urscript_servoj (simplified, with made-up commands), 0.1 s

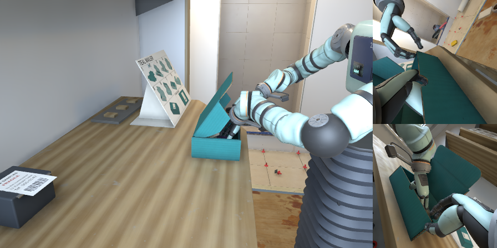R joints 27 56 -46 133 22 -59 71, 431 -123 75, 38 20 -90, 79 43 43, 18, tips 13 24 104, 17 55 105, 3 55 105. L joints 56 30 -62 95 63 -55 -6, 489 -31 15, 40 0 -92, -7 100 -4, 69, tips 11 2 104, 18 -80 105, 3 -79 105. Torso joints 275. Base. Camera 525 897 416, 10 -93 -35, -99 -11 0
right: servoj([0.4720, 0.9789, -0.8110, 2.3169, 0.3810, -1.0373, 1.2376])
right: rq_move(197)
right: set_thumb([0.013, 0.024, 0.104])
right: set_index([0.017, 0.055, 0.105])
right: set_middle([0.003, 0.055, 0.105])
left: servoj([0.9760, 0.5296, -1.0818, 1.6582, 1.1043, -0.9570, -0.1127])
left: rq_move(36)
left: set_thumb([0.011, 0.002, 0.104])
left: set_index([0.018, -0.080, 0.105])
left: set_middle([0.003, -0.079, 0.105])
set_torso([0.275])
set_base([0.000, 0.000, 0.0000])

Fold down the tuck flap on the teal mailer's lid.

right: servoj([0.4734, 0.9760, -0.8152, 2.3052, 0.3856, -1.0345, 1.2366])
right: rq_move(200)
right: set_thumb([0.013, 0.023, 0.104])
right: set_middle([0.003, 0.053, 0.105])
left: servoj([0.9719, 0.5487, -1.0796, 1.6628, 1.1178, -0.9499, -0.1275])
left: rq_move(82)
left: set_thumb([0.013, -0.013, 0.105])
left: set_index([0.017, -0.068, 0.105])
left: set_middle([0.003, -0.075, 0.105])
set_base([0.000, 0.000, -0.0002])
